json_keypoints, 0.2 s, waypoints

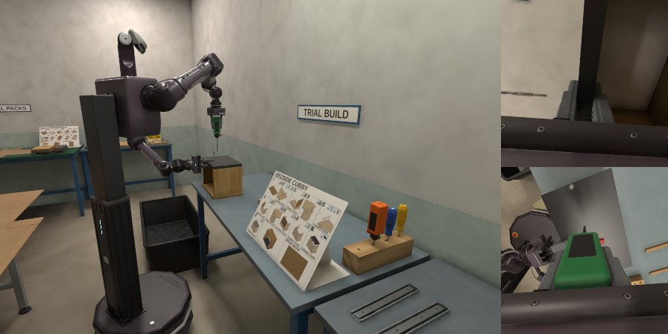R 547 -103 409, 0 1 -100, 71 -71 0, 42. L 478 -115 192, 86 -50 0, 0 0 -100, 16. Base. Camera -659 -1227 556, 79 56 -24, 58 -81 0
{"right": {"points": [546.9, -103.6, 529.4, 525.5, -81.2, 409.4, 569.1, -124.9, 409.3]}, "left": {"points": [373.8, -54.2, 192.0, 477.5, -114.6, 174.1, 477.6, -114.6, 209.8]}, "base": [0.0, 0.0, 0.000]}

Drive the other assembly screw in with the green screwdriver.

{"right": {"points": [571.9, -60.5, 539.4, 553.8, -42.4, 419.3, 590.3, -79.1, 419.4]}, "left": {"points": [373.9, -53.3, 191.6, 477.5, -113.7, 181.4, 477.6, -113.7, 201.4]}}
